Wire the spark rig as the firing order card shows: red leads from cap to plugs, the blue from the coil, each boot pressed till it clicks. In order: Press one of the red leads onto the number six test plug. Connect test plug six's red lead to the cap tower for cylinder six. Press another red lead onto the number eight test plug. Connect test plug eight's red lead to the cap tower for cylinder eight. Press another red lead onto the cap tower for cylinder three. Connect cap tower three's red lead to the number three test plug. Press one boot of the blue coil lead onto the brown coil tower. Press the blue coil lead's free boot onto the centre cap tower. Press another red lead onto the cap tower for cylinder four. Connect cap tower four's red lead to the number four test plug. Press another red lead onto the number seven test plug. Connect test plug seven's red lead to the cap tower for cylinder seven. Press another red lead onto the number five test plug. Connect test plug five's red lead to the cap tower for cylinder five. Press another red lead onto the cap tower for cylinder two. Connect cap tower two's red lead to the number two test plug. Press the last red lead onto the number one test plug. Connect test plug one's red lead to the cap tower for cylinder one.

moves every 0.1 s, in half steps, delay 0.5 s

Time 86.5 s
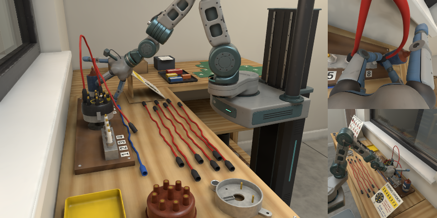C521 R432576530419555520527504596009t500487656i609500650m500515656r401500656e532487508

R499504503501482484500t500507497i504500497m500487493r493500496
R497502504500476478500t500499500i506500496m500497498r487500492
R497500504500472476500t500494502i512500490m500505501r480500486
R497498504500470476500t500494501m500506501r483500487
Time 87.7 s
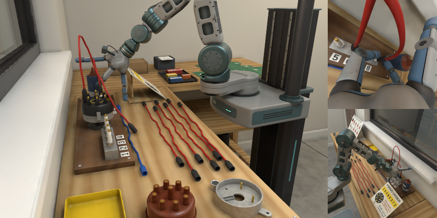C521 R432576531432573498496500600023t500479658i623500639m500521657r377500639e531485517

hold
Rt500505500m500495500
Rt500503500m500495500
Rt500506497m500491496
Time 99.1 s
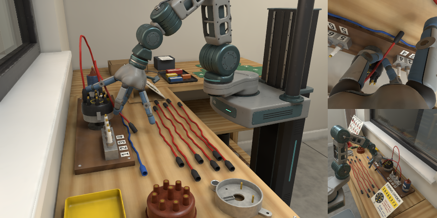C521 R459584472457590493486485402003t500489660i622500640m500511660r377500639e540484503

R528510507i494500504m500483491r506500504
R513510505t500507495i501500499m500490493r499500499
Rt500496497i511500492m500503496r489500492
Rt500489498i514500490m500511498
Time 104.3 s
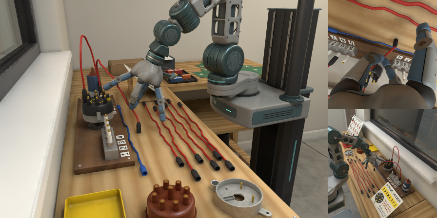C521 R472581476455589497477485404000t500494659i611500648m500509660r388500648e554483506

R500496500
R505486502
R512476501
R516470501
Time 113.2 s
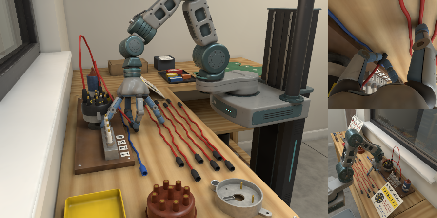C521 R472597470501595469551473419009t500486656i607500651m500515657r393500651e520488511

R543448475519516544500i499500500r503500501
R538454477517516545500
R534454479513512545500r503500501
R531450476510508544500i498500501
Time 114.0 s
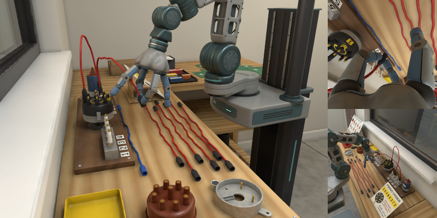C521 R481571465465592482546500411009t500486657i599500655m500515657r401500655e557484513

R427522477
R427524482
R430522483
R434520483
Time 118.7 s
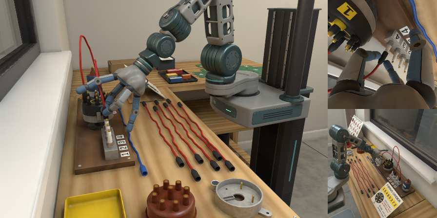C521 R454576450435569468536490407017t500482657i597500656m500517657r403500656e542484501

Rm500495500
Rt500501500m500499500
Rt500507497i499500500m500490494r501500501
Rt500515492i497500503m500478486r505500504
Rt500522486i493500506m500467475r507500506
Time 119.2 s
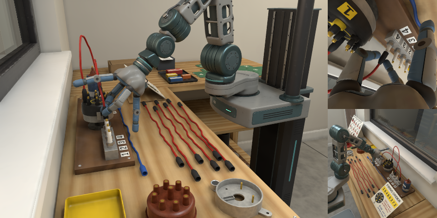C521 R454576450435569468536490407016t500480657i619500642m500515658r380500642e542484501

Rt500522486i493500505m500466474r507500505
R501494502i493500505r507500505
R501488502t500521488i493500505r507500505
R501478502i493500505r507500505
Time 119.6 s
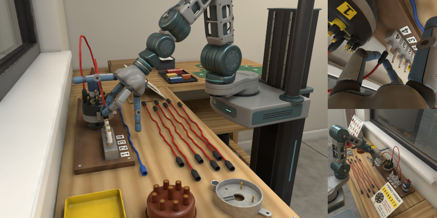C521 R454576450435569468536490407012t500482657i623500639m500513657r377500639e542484501

R503472501t500519490i493500505m500470478r507500505
R502466499t500513493i493500505m500477485r507500504
R507460501t500508496i493500504m500485491r507500504
R533458513i493500504r508500504
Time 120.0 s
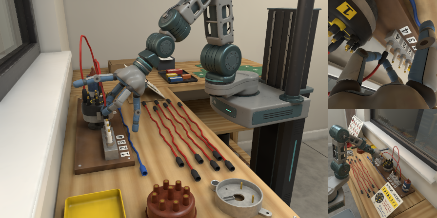C521 R454576450435569468536490407009t500484655i615500645m500512656r385500645e542484501

R560462524
R570470526t500510495i496500502m500483490r505500503
R563478525t500513493m500479487r504500502
R549486519t500515492m500476484
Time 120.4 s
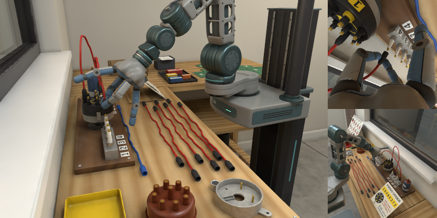C521 R454569450435569468536490407009t500483656i606500652m500512656r394500651e545483503

R538490515t500517490i498500501m500473481
R530492512t500516491i498500501m500474482e551510496
R531490514t500512494i497500501m500480488r502500501e573506463
R542486513t500508497m500485492e590506446
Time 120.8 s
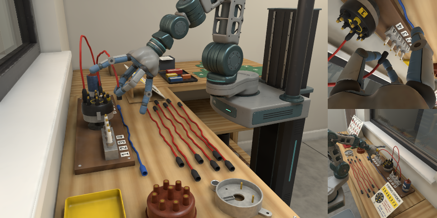C521 R466562455435568467536490407010t500483656i600500655m500512656r401500655e559484511

R545480512502502499500r501500501e582506454
R536472505506506495500t500509496r499500500e555504476
R521468497509514491500t500510495i501500500e520494491
R506474490511524490500t500513493m500483489
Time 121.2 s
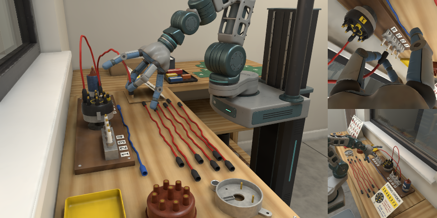C521 R474560458435568468536490407009t500483656i598500656m500511656r403500656e570486516

R498482486509532491500t500515492m500479487
R495486485509540496500t500517490m500476483
R493488486507544501500t500519489m500473481
R495488485504548505500t500521487m500470477
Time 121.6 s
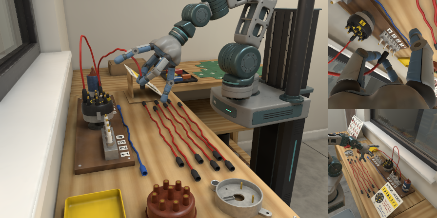C521 R482555460436571471533492406010t500482657i596500656m500511656r404500656e586488507

R495490485502550508500t500522487m500469476
R493490486502550513500
R490488485500550513500
R485486483494550510500
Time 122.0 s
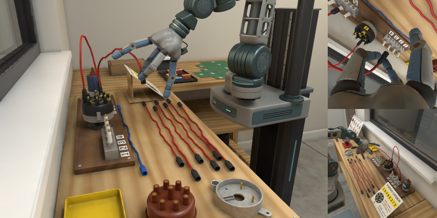C521 R482551458435575492509497400009t500483656i597500656m500511656r403500656e582484503

R470490479490542507500
R439500478493522503500
R418510486
R417516507501500502500
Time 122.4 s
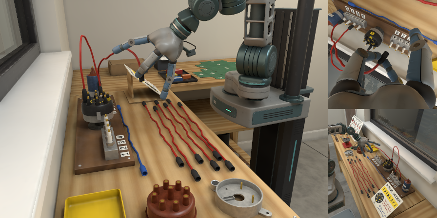C521 R481548456432572516473497404008t500483656i597500656m500510656r403500656e575484489

R427520524
R435520531
R439520534
R440520533
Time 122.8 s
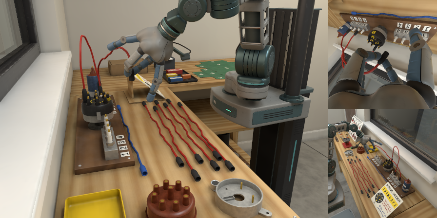C521 R472547451435570529451490413008t500483656i597500656m500510656r403500656e564488475

R442518532
R442518532t500521488m500470479
R445520533t500516492i499500500m500478486r502500501
R450522530t500510496i498500501m500485491r503500501
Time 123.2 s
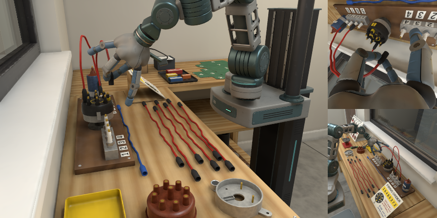C521 R456551456435570529451491413008t500483656i597500656m500510656r403500656e553490473

R460524523t500509496m500486492r502500501
R477524511r501500500
R493520503i501500499
R501512502
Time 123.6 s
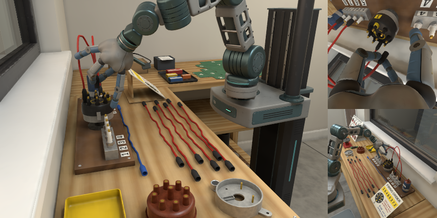C521 R444556463435570529451491413008t500483656i597500656m500511656r403500656e544492475

Rm500485491r500500501
R500500500
hold
Rr500500499
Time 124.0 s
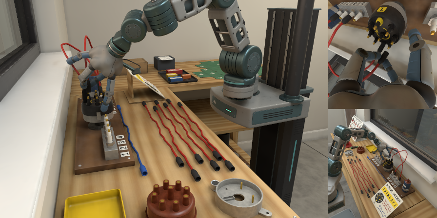C521 R437561467434570529452491413010t500483656i596500657m500511656r403500656e538493476

R500500500501498502500r498500499
R499500498508494507500r499500499
R501502497517490512500r502500501
R502504495520488515500r501500500
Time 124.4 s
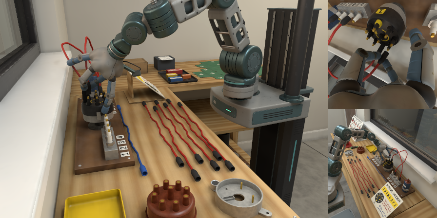C521 R437562467434570529452490413010t500483656i597500656m500511656r402500656e538494476

R502506495516490515500
R499510498
R500512500504500503500
R499512503e501508493
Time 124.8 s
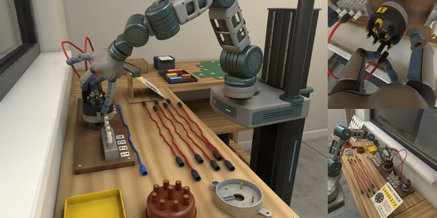C521 R437562467431566530455492411010t500483656i597500656m500511656r401500655e538494475

R500512500e502508495
R500510500e501504497
R500510500
R501508502
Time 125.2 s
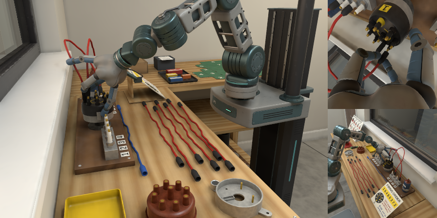C521 R437563466425558531460498408010t500483656i597500656m500511656r402500655e540495473

R500506500
hold
R500502500
Rt500510495m500486492r501500500
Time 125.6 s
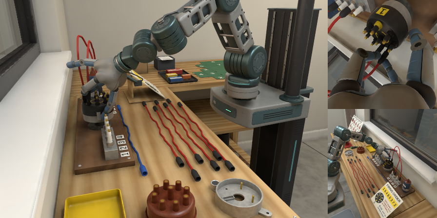C521 R437565466425557532460498408010t500483656i597500656m500511656r402500655e539496471

Rt500512493m500482489
Rt500515492m500479486
Rt500517491m500475483
Rt500518489m500472480
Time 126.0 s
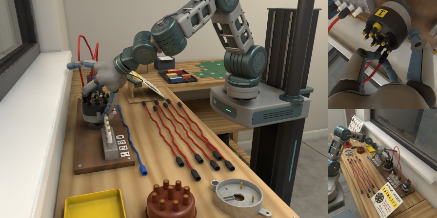C521 R437566466424557532460498409007t500484656i597500656m500510655r402500655e539496471

Rt500520488m500469477
R502504499t500524484i501500500m500464470
R502512499t500525483m500463468
R502520499
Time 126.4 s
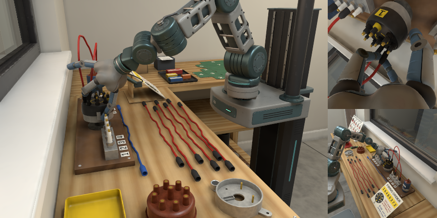C521 R437566466424557532460498408006t500485655i597500656m500509655r403500655e539496471

R502528499
R502532499
R502538499
R502542499
R504542498
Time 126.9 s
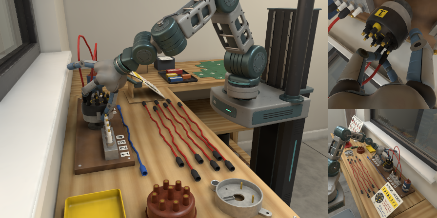C521 R437567466424557532460498408004t500485655i598500656m500509655r403500655e539497471

R505538496
hold
R514522487
R515522486
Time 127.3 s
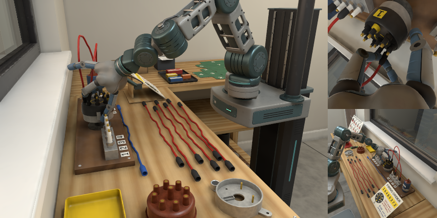C521 R436567466423555532460497409004t500486654i598500656m500509655r403500655e538497470

R517522485500496496500
hold
hold
R509510491501498497500
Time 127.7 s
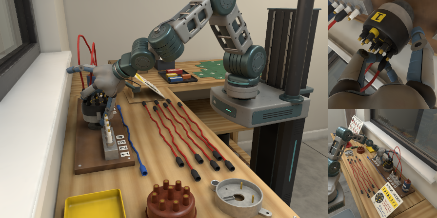C521 R435570468424556533459497409000t500491652i601500654m500508655r403500655e536498470

R501502497496502497500t500519488i498500501
R503498496488510488500t500512493i503500498m500474479r493500497
R510496493478518477500t500497502i508500496m500498497r486500493
R511494490468524466500t500488506i517500489m500515504r477500486
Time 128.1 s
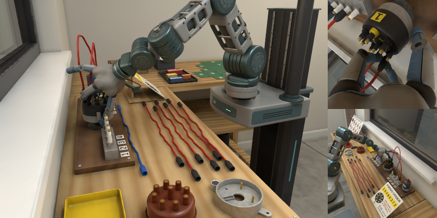C521 R435570468424556532459496409000t500491652i601500654m500508655r403500655e536498470

R513490489461528461500t500486507i519500486m500517505r484500490
R509484491458530458500t500488505m500515504r488500491
R502476490459532460500t500496502i515500488r486500487
R499470485457532465500t500494502i520500484m500501500r487500487
